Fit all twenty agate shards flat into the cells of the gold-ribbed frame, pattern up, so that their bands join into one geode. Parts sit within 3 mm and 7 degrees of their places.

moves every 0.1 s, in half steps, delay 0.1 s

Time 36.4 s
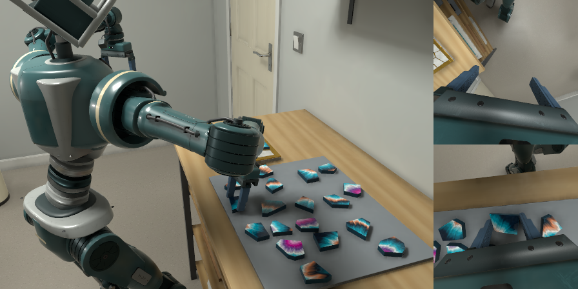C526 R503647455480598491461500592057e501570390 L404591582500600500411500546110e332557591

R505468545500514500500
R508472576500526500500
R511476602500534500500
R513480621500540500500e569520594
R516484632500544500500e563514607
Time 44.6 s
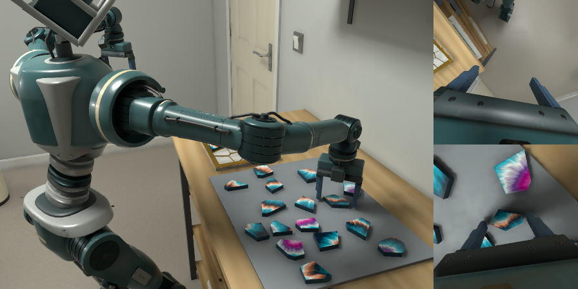C526 R573649453499600499589500455084e515576410 L404591582500600500411500546110e332557591

R500500500500502500483
hold
hold
hold
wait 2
R498488499500500500497
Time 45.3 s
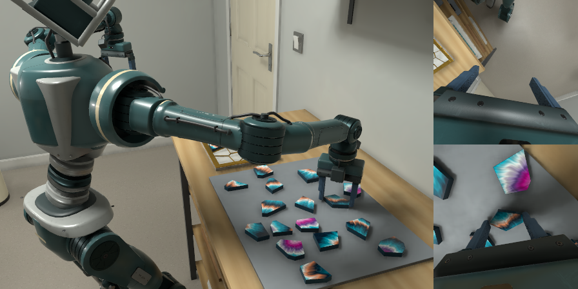C526 R573649453499600499589500454070e515576410 L404591582500600500411500546110e332557591

R498476501
R490468518500508500500
R481468540500518500500
R468468570500530500500e511492518
R457472592500542500500e516490530
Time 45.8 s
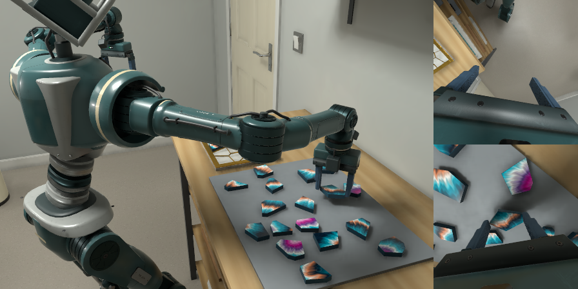C526 R570642459499600499585500447070e515576410 L404591582500600500411500546110e332557591

R448478609500550500500
R443486618499556502500
R442492622501558502500
R441494624502558501500
R440498622500558500500
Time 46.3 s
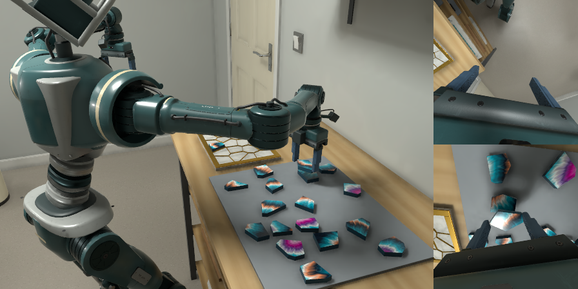C526 R555638492499600499547500412070e522575426 L404591582500600500411500546110e332557591

R440500622500558500500
R441500624500558500500
R442500622500558500500e504502604
R442504622500558500500e496500608
R442510620500558500500
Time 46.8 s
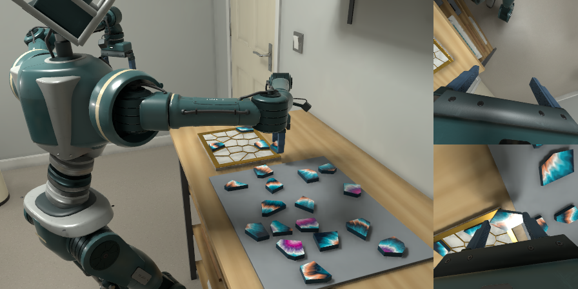C526 R540638524500600499497498400070e524576452 L404591582500600500411500546110e332556591

R447514613500554500500
R453516601502548501500
R461516578502538501500
R471514560501528498500
R481508540501518498500
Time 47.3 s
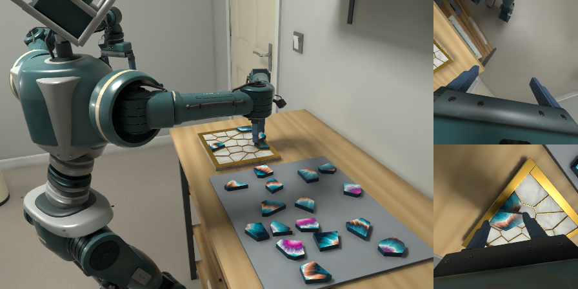C526 R529642548500600499459499409070e518579475 L404591582500600500411500546110e332557591

R489506524500510500500
R495502511502506501500
hold
hold
R500500500
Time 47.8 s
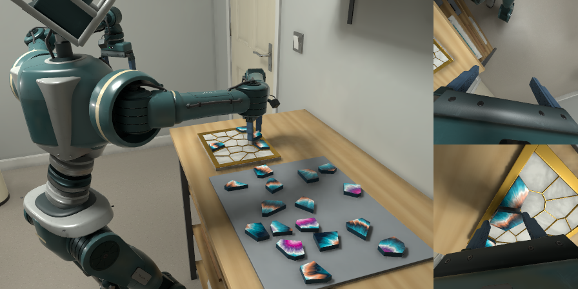C526 R527643552500600499454499411070e516580478 L404591582500600500411500546110e332557591

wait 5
R500506500
R502514499
R502518499
R500518500
R498512501
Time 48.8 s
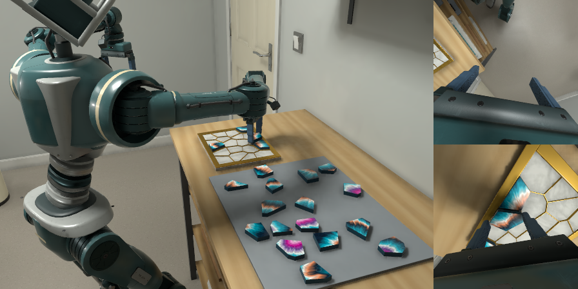C526 R527646552500600499454499411070e516581479 L404591582500600500411500546110e332557591

R500508500
hold
R500502500498500499507
hold
hold
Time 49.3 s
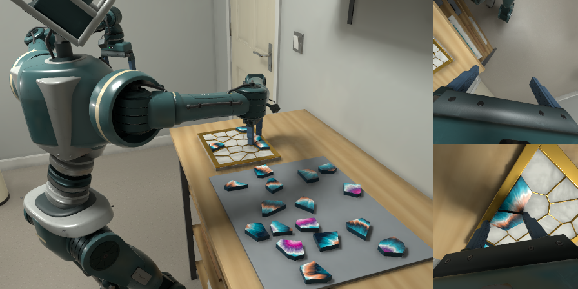C526 R527647552500600499454499411076e516582479 L404591582500600500411500546110e332557591

hold
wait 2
R500488500
R501478496500498500500
R510474480500490500500
R519476458498480499497
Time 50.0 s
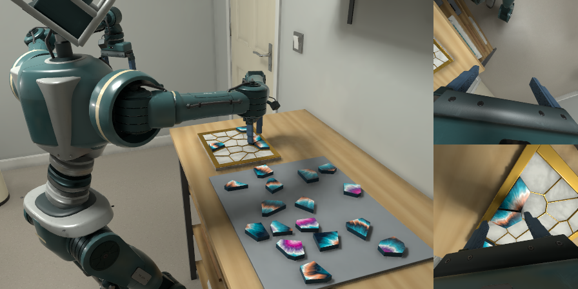C526 R528644550500600499456499410077e517580477 L403591582500600500411500546110e332557591

R535478427496468501500
R544480405496456501500
R552484384496448501500
R557488375494444500500
R561494370494440500500
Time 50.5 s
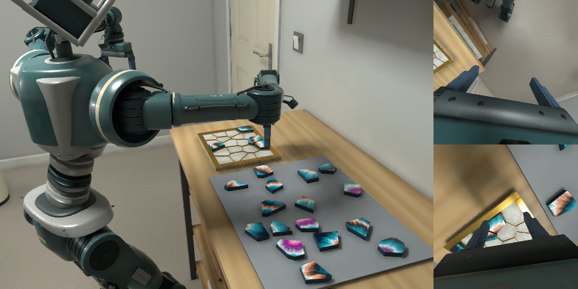C526 R539639525501600495495495400074e524577454 L404591582500600500411500546110e332557591

R561496370493440502500
R559498368493440502500
R559500369493440502500e491488405
R561502370493438504500e486488414
R561500370493438504500
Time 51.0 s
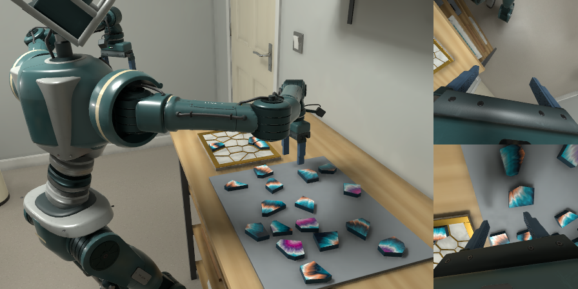C526 R554638490502600490547491412074e522574428 L404591582500600500411500546110e332557591

R561500370493440504500
R561500370493440504500
R560500372492440506500
R558500371492440506500
R558500371492440506500
